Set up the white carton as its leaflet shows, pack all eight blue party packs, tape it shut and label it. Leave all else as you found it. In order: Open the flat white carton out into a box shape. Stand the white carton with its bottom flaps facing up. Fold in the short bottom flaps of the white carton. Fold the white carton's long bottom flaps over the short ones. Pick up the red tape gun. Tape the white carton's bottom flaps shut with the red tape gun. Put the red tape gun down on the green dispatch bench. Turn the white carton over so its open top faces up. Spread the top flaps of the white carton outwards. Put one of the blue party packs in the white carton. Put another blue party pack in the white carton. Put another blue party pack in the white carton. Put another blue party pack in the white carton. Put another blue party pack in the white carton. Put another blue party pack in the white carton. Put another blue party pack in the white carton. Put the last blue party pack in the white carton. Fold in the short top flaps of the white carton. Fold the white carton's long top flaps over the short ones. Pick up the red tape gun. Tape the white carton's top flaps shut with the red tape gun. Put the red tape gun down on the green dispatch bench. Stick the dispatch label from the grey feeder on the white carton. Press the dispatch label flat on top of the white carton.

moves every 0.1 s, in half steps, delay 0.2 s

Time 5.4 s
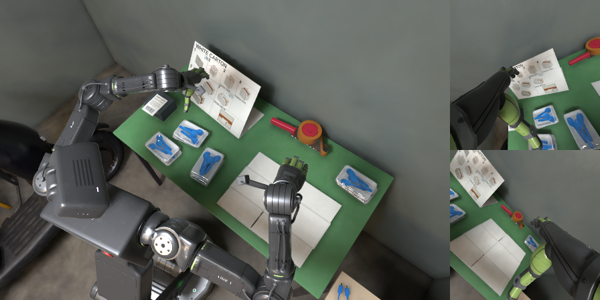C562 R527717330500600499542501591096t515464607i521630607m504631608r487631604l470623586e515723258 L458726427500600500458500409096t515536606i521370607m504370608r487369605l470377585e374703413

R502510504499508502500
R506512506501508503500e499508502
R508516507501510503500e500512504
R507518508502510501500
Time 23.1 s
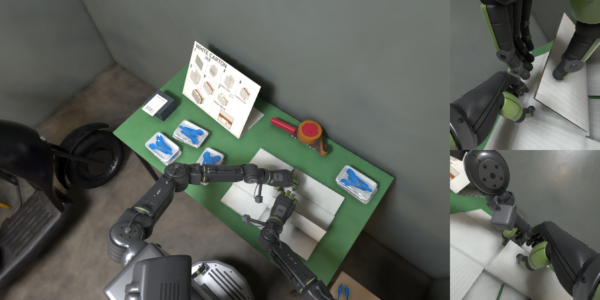C562 R538802347523588541544453577030t516527624i521572626m504572625r487572621l472574609e557756244 L547818366532595501405532500035t518478624i521428625m504428625r488427622l472425609e437759359

R429494412517500491500t499500500i500494500m500493500r500493500l500493500e491536460 Lt508521500
R418500403518500490500t500503499m500489500r500489500l500489500e480546458 Lt506520501
R415512404518500490500i500494500m500495500r500495500l500495500e469556461 Lt505519501
R422530420520502489500t500501500i500494500m500495500r500495500l500495500e463560469 Lt504518501
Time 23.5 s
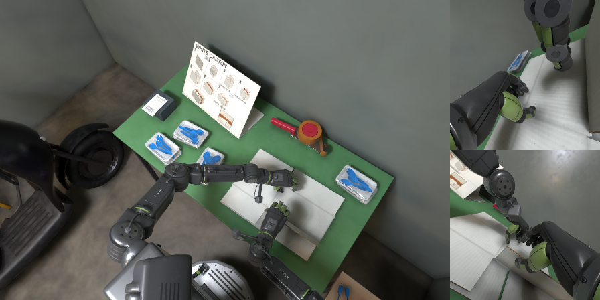C562 R528800334527583548541445572038t515519625i521571626m504571626r487571622l472573609e556762237 L547818365532595500405532499036t519479624i521428625m504428625r488427622l472425609e437759359

R437548442520500489500t500505499i500497499m500499499e457556479 Lt503518501
R463564476518500490500t501515497i500493498m500496498e461546491
R486572504516500493500t500511500i500498500m500499500e467534504 Lt502517502
R506558522509500496500t500507499i500496499m500498500
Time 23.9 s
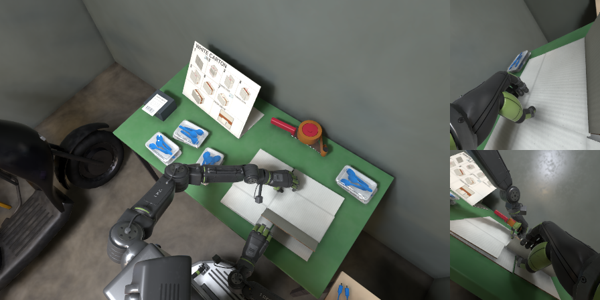C562 R512806317534573559536432563026t515522624i521563626m504563625r487563622l472565609e549774230 L547818365532595500405532499036t518479624i521428625m504428625r488427622l472425609e437759359

R516536528t501514496i500490497m500495499 Lt502517502
R522524527500500500500t500501500i500499500m500499500 Lt501516501
R521520524t501509497i500497499m500498499 L491524492
R513520514t499491503i500507502m500503501 L491504492t500516501
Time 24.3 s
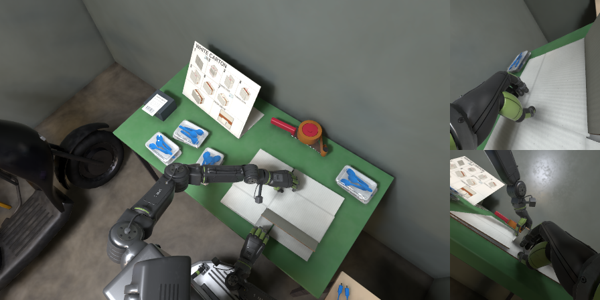C562 R513819322537567564533426558003t516538621i521555623m504558624r487562622l472564609e544779232 L547818365532595500405532499036t518479625i521428625m504428625r488427622l472425609e437759359

R504520505t499494503 L492476493e488486512
R499512497t499493503i500505502 L493434496e485470521
R498506496t499493503 L493400492t498498500e479464525
Rt499491502 L485408466502492497500t498488499
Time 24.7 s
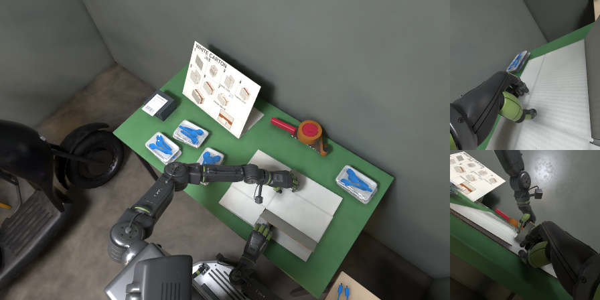C562 R515822325537567565533425558006t516538622i521559624m504560625r487562622l472564609e543779233 L546817364530595499405530500046t517489626i521428625m504428625r488427622l472425609e436758360

Rt499489503 L479424441503484495500t498486499
Rt499488503 L472446421502478492500t499490499
Rt499486503 L465464405504472489500
Rt499485504 L461478392504468489500
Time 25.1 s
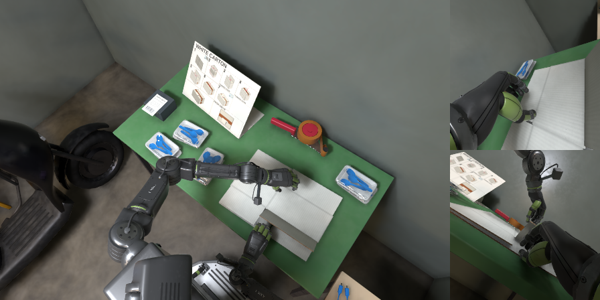C562 R515823324537567565533425558007t515540622i521561626m504561625r487562622l472564609e543779233 L542796356533594504406533493039t515482625i521428625m504428625r488427622l472425609e427758362

Rt499484504 L458478385505466487500
Rt499483504 L457476382505464487500e517576431
Rt499482503 L457476380505464487500e534570422
Rt499481503 L468494389507464488500e542568409
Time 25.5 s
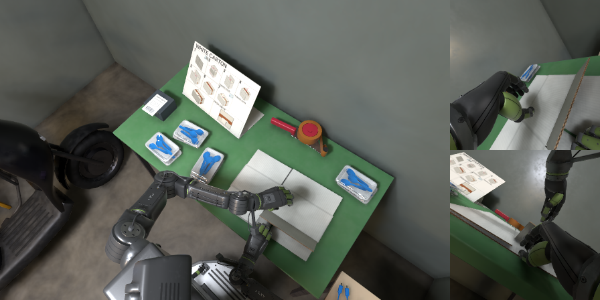C562 R515822325537566565533425557008t515539623i521561626m504561625r487562622l472564609e543779233 L535791337539591514412541475036t515479625i521428625m504428625r488427622l472425609e425771354

Rt499480503 L484526405507462488500e542564397
Rt499479503 L498544427504466489500
Rt499478503 L507546456505476491500
Rt499477503 L509532480503486495500
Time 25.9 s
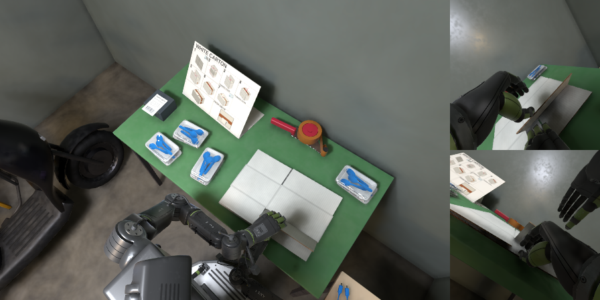C562 R515822325537566565533425557009t515537623i521561626m504561625r487562622l472564609e543779233 L528791315542586528428551453036t515479625i521428625m504428625r488427622l472425609e432785335

Rt498477503 L504516493
Rt498476503
Rt498476503
Rt498475503
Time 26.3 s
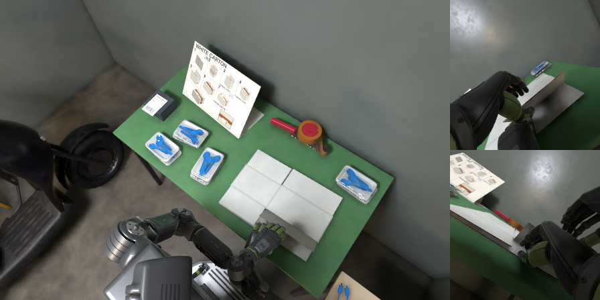C562 R515822325537566565533425557010t516536624i521561626m504561625r487562622l472564609e543779233 L530798309542584535436555445036t515479625i521428625m504428625r488427622l472425609e435790325

Rt498474503
L499498502
Rt498473502 L500498504
Rt498473502
Rt498472502
hold
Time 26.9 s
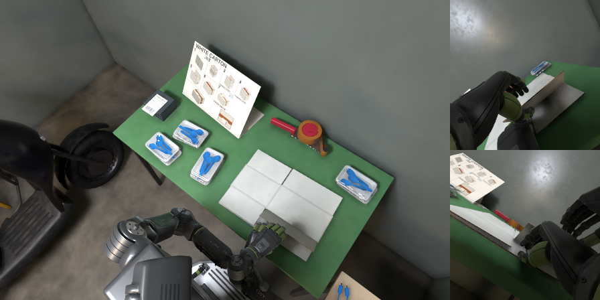C562 R515822325537566565533425557011t515535624i521561626m504561625r487562622l472564609e543779233 L530798310542584535436554446036t515479625i521428625m504428625r488427622l472425609e435790326

Rt498472503
R497512494 L499500502
R497500494 L507504511500496500500
R499488495496498500500t498472502 L517508522500492500500
R509488505497492501500e520480502 L521508524500490500500
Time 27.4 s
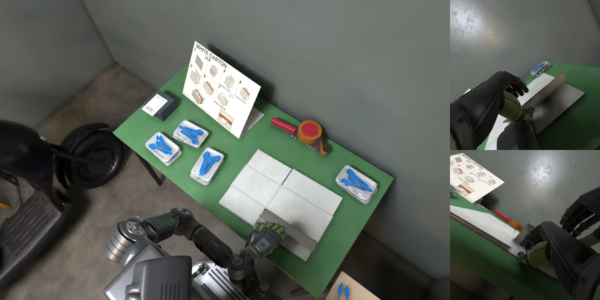C562 R516821325537566565533425557013t515533624i521561626m504561625r487562622l472564609e543779233 L530798310542584535436554446036t515479625i521428625m504428625r488427622l472425609e435790326

R518498513498488499500t498480500 L516506521500492500500
R519512511498490499500t498486500 L508504514
R512524507t499507499i500497499m500499500 L503502506
R507530504t500520496i500493498m500497499 L504510509
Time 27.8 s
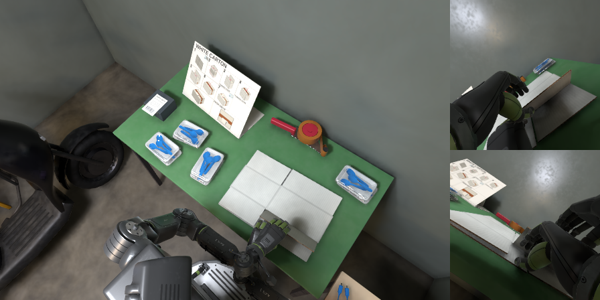C562 R517818327533566567530425559027t516520626i521561626m504561625r487562622l472564609e547775233 L534800315539584537440554442036t515479625i521428625m504428625r488427622l472425609e437789325

R503532502t501526492i499489496m500495498 L510520515
R502520501t501520493i499491497m500495498 L510522518e502496508
Rt498492503i500506502m500503501 L509520517e502496508
L506520513e501496505
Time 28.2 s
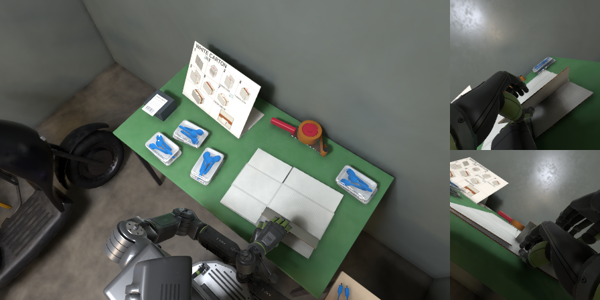C562 R519823327533567567530426560000t517543620i520554623m504557624r487562622l472564609e546776233 L536803318539584537439554442036t515479625i521428625m504428625r488427622l472425609e437789325

L506520513
Rt499487504 L508518514
Rt499486504 L508516514
Rt499484504
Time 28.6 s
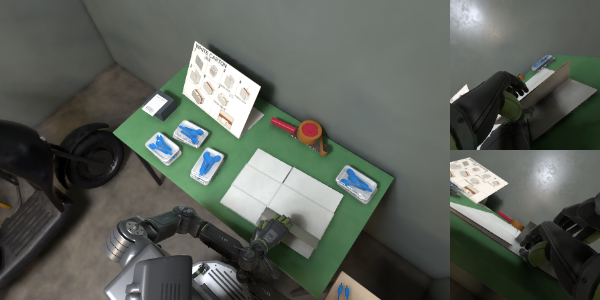C562 R519823328533566567529425559004t515541622i521561626m504561625r487562622l472564609e546776233 L538808321539584537440554442036t515479625i521428625m504428625r488427622l472425609e437789327

Rt499483504 L499502502
Rt499482504
Rt499481504 Lt500494500i500505500m500504500r500505500l500504500
Rt499480503
Rt499478503 Li500505500m500504500r500505500l500505500
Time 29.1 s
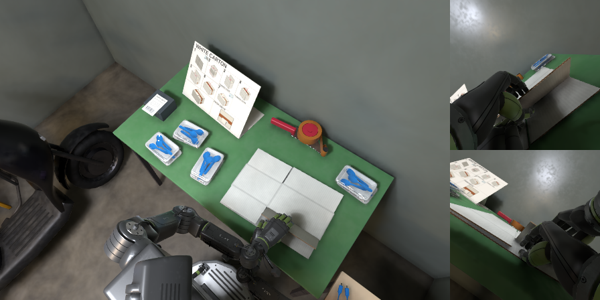C562 R519822328533566568529425559007t515539623i521561626m504561625r487562622l472564609e546776233 L539810322539584537439554442036t515479625i521428625m504428625r488427622l472425609e437788327

Rt499477503 Lt500495500i500505500m500504500r500506500l500505500
Rt499477504 Lt500495500i500505500m500504500r500505500l500505500
Rt499476504 Lt500495500i500505500m500504500r500506500l500506500
Rt499475503 Lt500495500i500505500m500504500r500506500l500506500
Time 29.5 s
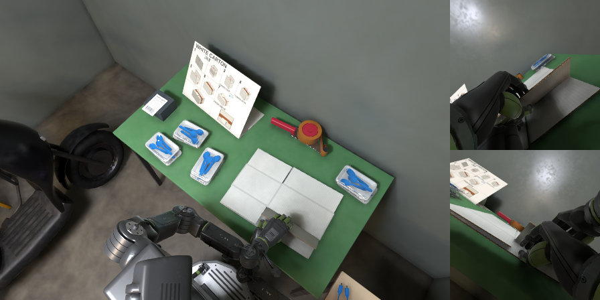C562 R519822328533566568529425559008t515538623i521561626m504561625r487562622l472564609e546776233 L539810322539584537439554442023t515472625i521435626m504434625r488435622l472432609e437788327

Rt499474503 Lt500495500i500505500m500504500r500506500l500506500
Rt499474503 Lt500495500i500506500m500504500r500506500l500506500
Rt499473503 Lt500495500i500506500m500504501r500506500l500506500
Rt499473503 Lt500494500i500506500m500504501r500506500l500506500
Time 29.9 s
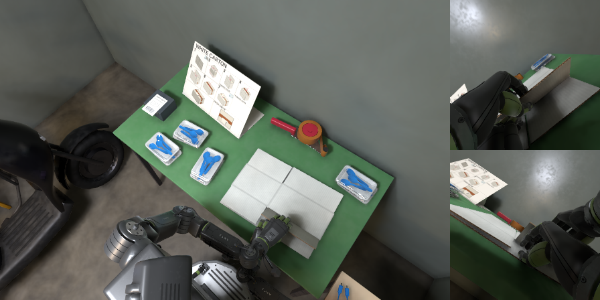C562 R519822328533566568529425559010t515536623i521561626m504561625r487562622l472564609e546776233 L539810322539584537439554442011t515466625i521441626m504438625r488442622l472439610e437788327

Rt499472503 Lt500494500i500506500m500505500l500505500
Rt499471503 Lt500499499i500501499m500506499
Li500501499m500506499
Rt499470503 Lt500492497i500507497m500501499r500504500l501505500
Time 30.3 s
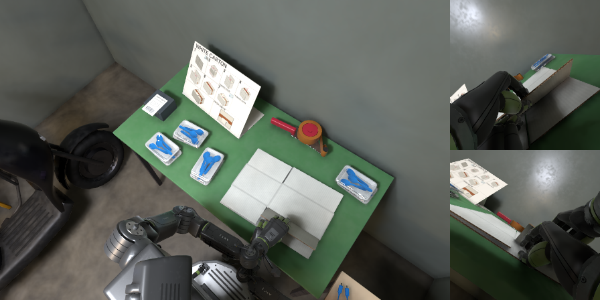C562 R519822328533565568529424559010t515536623i521561626m504561625r487562622l472564609e546776233 L539810322539584537440554442003t515462626i521445627m504444626r487448622l472446610e437788327

Rt499469503 Lt501480493i499514496m500502498
Lt503469487i498519493m500505497
Rt499469502 Lt503467485i497521492m500506497r501505497
Rt499468502 Li498521490r501506497
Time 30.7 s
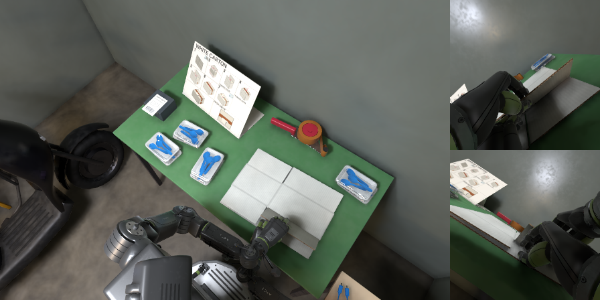C562 R519821328533565568529424558011t515535624i521561626m504561625r487562622l472564609e546776233 L539810322539584537440554442000t516461624i522446626m504447624r487451623l473450610e437788327

hold
hold
Rt499467502
Rt498467501
